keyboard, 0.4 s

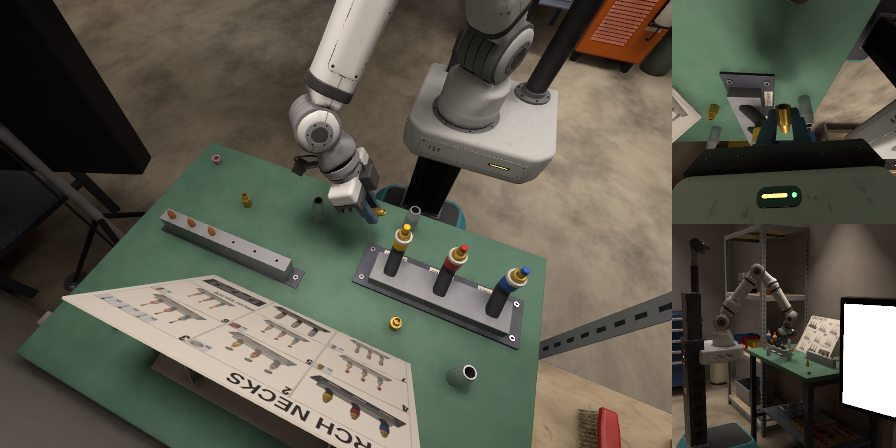R 78 506 349, 48 87 -11, 24 0 97, 20. Base. Camera 609, 1 84 54, 100 -1 0

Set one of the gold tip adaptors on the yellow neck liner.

> d5 r35 s15 k4 l16 x20
